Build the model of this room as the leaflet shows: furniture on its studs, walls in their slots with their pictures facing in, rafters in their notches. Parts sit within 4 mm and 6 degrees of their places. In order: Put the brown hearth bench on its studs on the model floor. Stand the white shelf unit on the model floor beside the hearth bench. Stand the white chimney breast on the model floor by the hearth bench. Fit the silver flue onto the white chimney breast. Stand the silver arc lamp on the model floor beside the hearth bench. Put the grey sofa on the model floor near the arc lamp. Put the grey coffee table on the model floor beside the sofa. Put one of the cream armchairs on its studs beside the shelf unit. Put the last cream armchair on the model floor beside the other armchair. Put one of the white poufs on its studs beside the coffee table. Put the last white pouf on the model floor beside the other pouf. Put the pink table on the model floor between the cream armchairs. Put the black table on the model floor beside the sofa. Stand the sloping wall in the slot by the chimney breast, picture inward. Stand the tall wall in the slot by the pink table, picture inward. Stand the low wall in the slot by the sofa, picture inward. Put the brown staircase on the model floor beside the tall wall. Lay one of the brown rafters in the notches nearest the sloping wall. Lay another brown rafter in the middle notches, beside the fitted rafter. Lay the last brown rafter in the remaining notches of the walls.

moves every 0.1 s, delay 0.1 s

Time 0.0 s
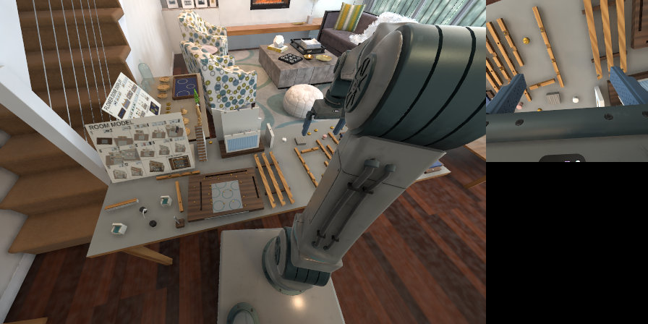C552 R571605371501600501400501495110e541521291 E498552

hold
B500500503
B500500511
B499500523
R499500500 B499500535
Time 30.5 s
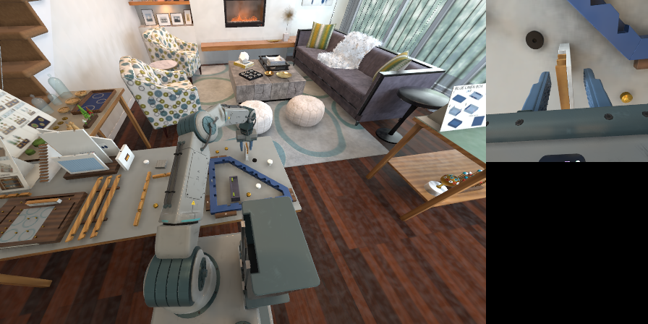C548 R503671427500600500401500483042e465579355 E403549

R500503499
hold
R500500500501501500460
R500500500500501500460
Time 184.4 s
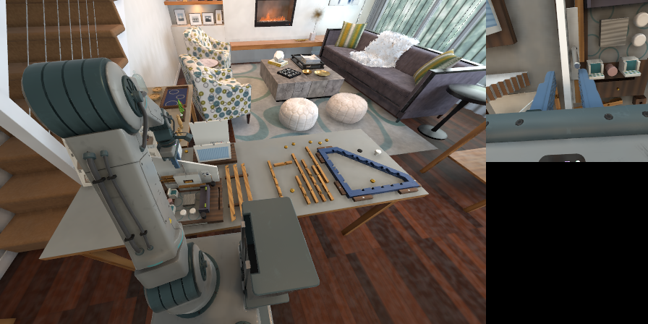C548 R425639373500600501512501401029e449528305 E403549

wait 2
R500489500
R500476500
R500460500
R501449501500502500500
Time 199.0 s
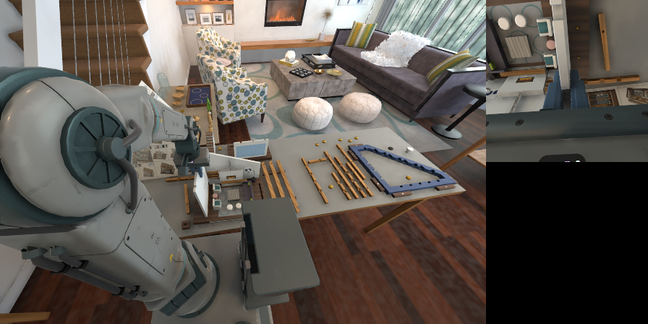C548 R456628349500600505401501488008e462520274 E403549

R502502503497500500500
R501503503
R499504503498500499500
R499505502
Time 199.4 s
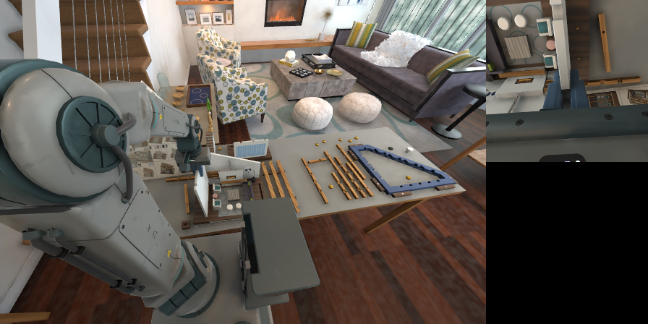C548 R456629351500600502401500488008e459520278 E403549

R500505502
R500505501
R500504501
hold
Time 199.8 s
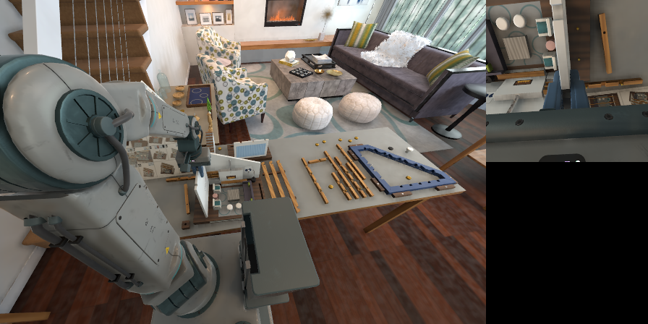C548 R456632351500600501401500488008e458520280 E403549

hold
hold
R500501500500500500521
hold
hold
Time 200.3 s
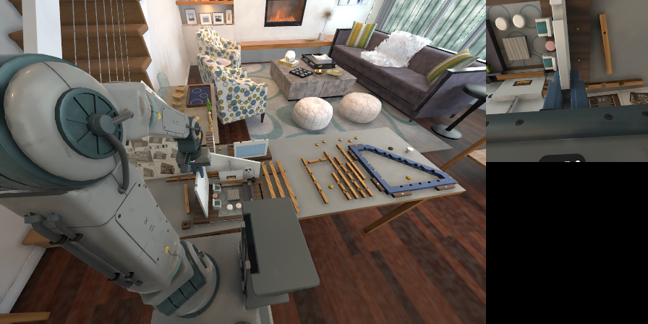C548 R456632351500600501401500488027e457520280 E403549

hold
R500500500
hold
hold
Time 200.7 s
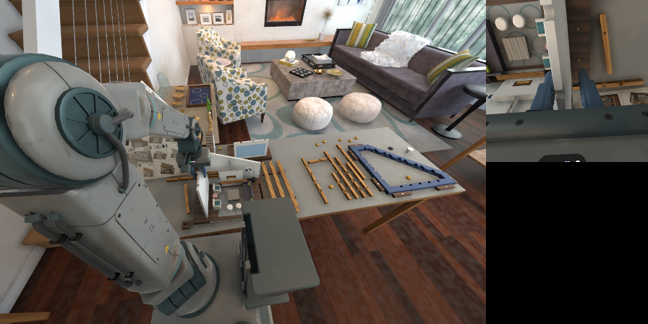C548 R456632351500600501401500488029e457520280 E403549

hold
hold
hold
R500501500
hold
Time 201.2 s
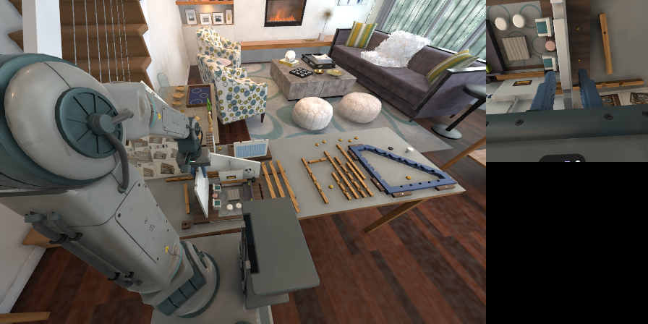C548 R456632352500600501401500488029e457520280 E403549

hold
hold
R500489500
R500477500
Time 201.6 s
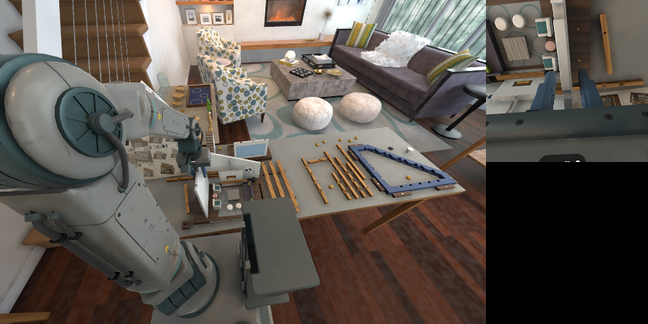C548 R456631351500600501401500488029e458520279 E403549

R500461500
R502452502500501500500
R511455513500508500500
R521467526500517500527
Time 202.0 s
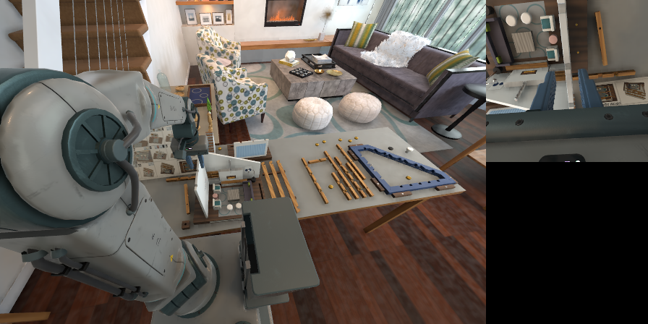C548 R457613354500600502400500493029e464519272 E403549

R529488539499524500500
R533506545499527500500
R536516547500529500500e475512557
R537518547500529500500e482517559
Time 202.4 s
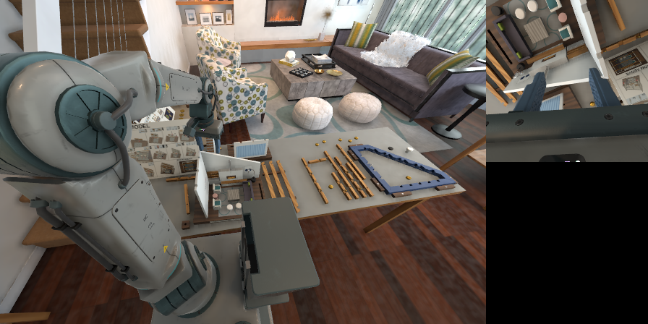C548 R471612371500600501405500530056e455522290 E403549

R538519546500529500500e488522560
R536519547501529499500
R536519547501529499500
R537518547501529500500
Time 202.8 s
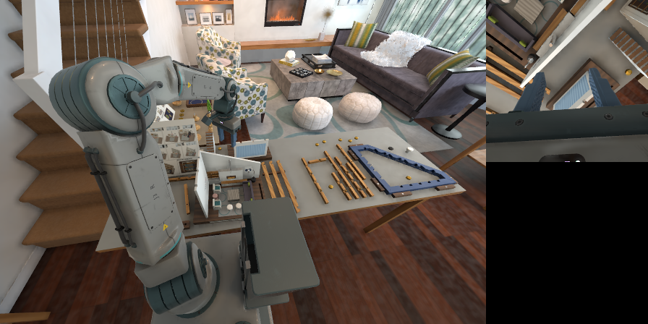C548 R486620391501600500426500567056e451533315 E403549

R537519547501529500500
R536519547501529500500
R535518545500529500500
R534517543500527500500
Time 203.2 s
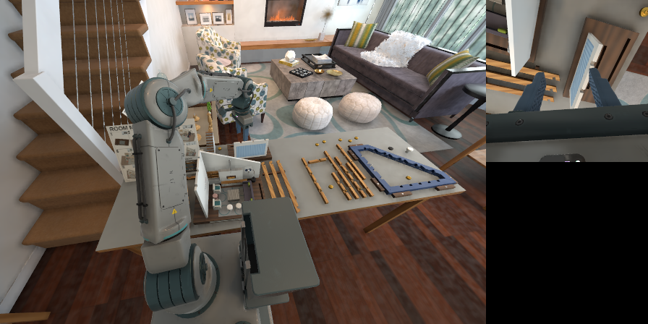C548 R501628411500600500460500592056e456550337 E403549

R528515534501521499500
R520510524501515499500
R510505513501508500500
R503502505501503500500
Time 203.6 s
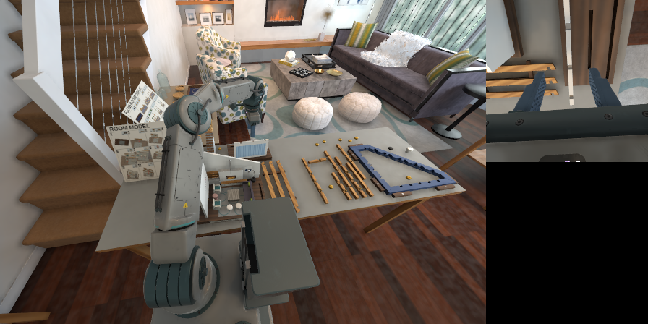C548 R509632422501600500482500598056e464563347 E403549

hold
hold
R501511500500500500478
R501524500
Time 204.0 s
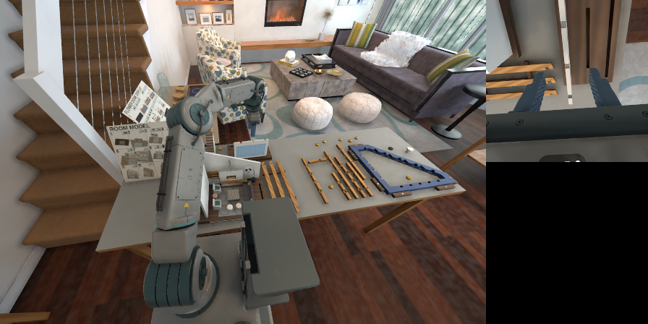C548 R509634422501600500483500598050e464563347 E403549

R500537499
R500543500
R500541500
R500535500
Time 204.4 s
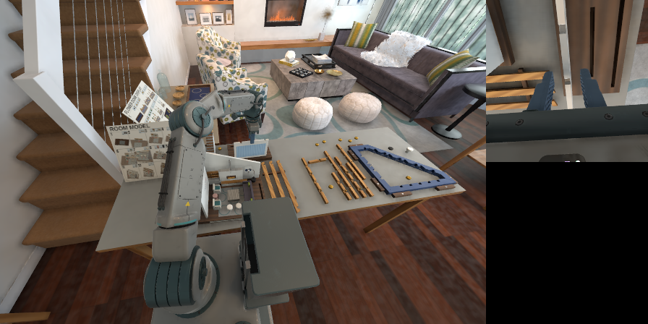C548 R509651422500600500483500598034e463569350 E403549

R500525499
R500516499
R500508500
R500503500
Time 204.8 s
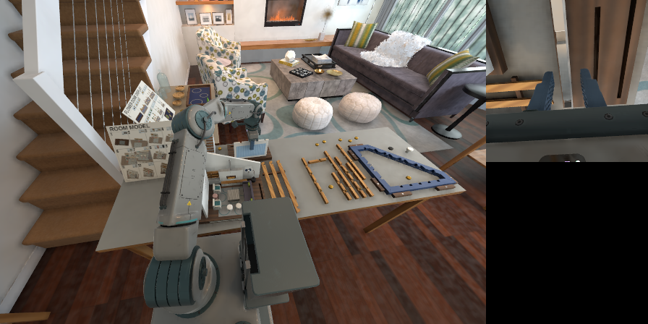C548 R509659422501600500483500598034e463572352 E403549

hold
R500500500500500500466
hold
hold
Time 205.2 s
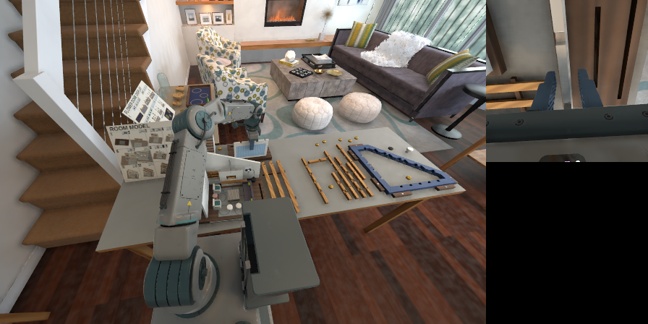C548 R509659422501600500483500598008e463572352 E403549

hold
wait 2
R500491500
R500480500
R500464498500501500500
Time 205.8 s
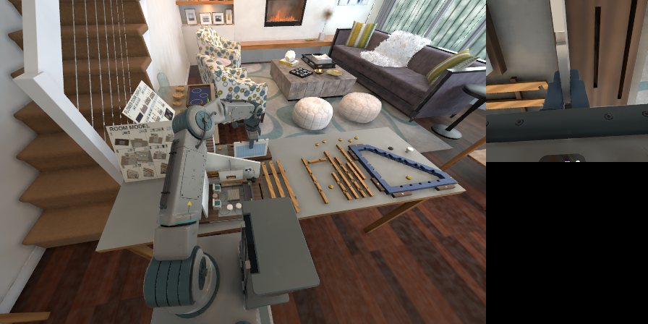C548 R509656422501600500483500599008e463570351 E403549

R500453496500503500500
R502444490501507500500
R504442482501512500500
R506447470501521500500
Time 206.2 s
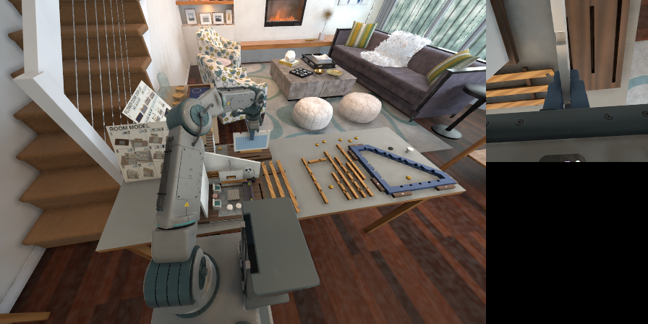C548 R510636419501600501490499600008e462559344 E403549

R507456460501528501500
R508470453501533501500
R509481449500536501500e484473473
R510489448500537501500e484477475
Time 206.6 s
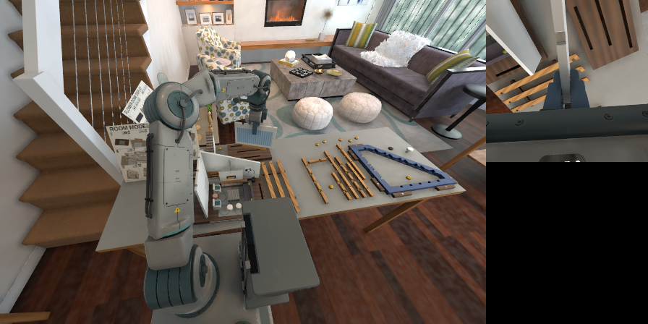C548 R513620402501600503532497595008e456545332 E403549

R510491448501537501500e486479474
R510492448501537502500
R510493448501537502500
R510495448501537502500
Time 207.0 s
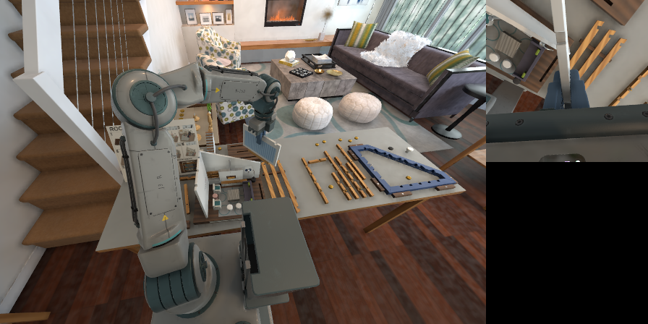C548 R518615380500600505577497564008e452537320 E403549

R509499449501536502500
R508515457500531502500
R507535467500524501500
R504551483499513500500
